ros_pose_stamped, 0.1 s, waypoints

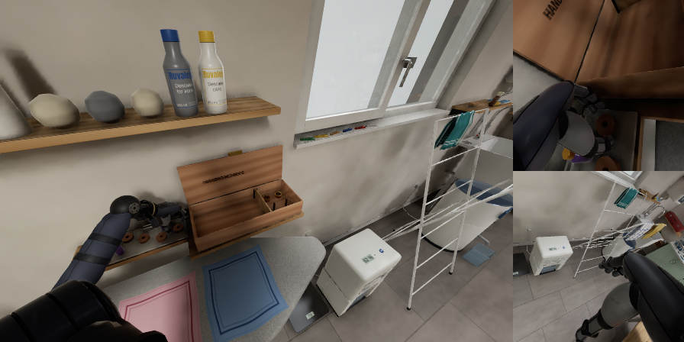R 334 -511 1442, 0 0 -100, 100 0 0, 96, tips 15 -12 123, 21 106 124, 4 106 125, -13 107 122, -28 104 102. L 393 518 1014, 3 0 -100, -100 7 -3, 45, tips 15 -17 125, 24 -77 126, 7 -77 125, -10 -40 66, -21 -39 60. Base. Head 26 34. Camera 130 39 1580, 74 36 -56, 44 -90 0
right_pose: {position: {x: 0.3343, y: -0.5111, z: 1.4418}, orientation: {x: -0.707, y: -0.707, z: 0.000, w: 0.000}}
right_gripper: {position: 0.0960}
right_thumb: {thumb_x: 0.0149, thumb_y: -0.0120, thumb_z: 0.1231}
right_index: {index_x: 0.0211, index_y: 0.1056, index_z: 0.1242}
right_middle: {middle_x: 0.0039, middle_y: 0.1063, middle_z: 0.1253}
right_ring: {ring_x: -0.0125, ring_y: 0.1067, ring_z: 0.1216}
right_little: {little_x: -0.0282, little_y: 0.1044, little_z: 0.1022}
left_pose: {position: {x: 0.3935, y: 0.5177, z: 1.0141}, orientation: {x: -0.683, y: 0.730, z: -0.012, w: 0.011}}
left_gripper: {position: 0.0448}
left_thumb: {thumb_x: 0.0151, thumb_y: -0.0172, thumb_z: 0.1246}
left_index: {index_x: 0.0240, index_y: -0.0769, index_z: 0.1257}
left_middle: {middle_x: 0.0065, middle_y: -0.0770, middle_z: 0.1251}
left_ring: {ring_x: -0.0100, ring_y: -0.0402, ring_z: 0.0662}
left_little: {little_x: -0.0210, little_y: -0.0389, little_z: 0.0599}
base: {forward: 0.0000, left: 0.0000, turn_left: 0.000}
head: {pan: 0.451, tilt: 0.599}

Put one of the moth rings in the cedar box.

right_pose: {position: {x: 0.3348, y: -0.5111, z: 1.4413}, orientation: {x: -0.707, y: -0.707, z: 0.000, w: 0.000}}
left_pose: {position: {x: 0.3931, y: 0.5184, z: 1.0092}, orientation: {x: -0.683, y: 0.730, z: -0.012, w: 0.012}}
left_gripper: {position: 0.0436}
left_thumb: {thumb_x: 0.0151, thumb_y: -0.0170, thumb_z: 0.1247}
left_index: {index_x: 0.0242, index_y: -0.0769, index_z: 0.1258}
left_middle: {middle_x: 0.0065, middle_y: -0.0761, middle_z: 0.1253}
left_ring: {ring_x: -0.0102, ring_y: -0.0400, ring_z: 0.0659}
left_little: {little_x: -0.0207, little_y: -0.0389, little_z: 0.0598}
base: {forward: 0.0002, left: 0.0000, turn_left: -0.001}
head: {pan: 0.433, tilt: 0.612}
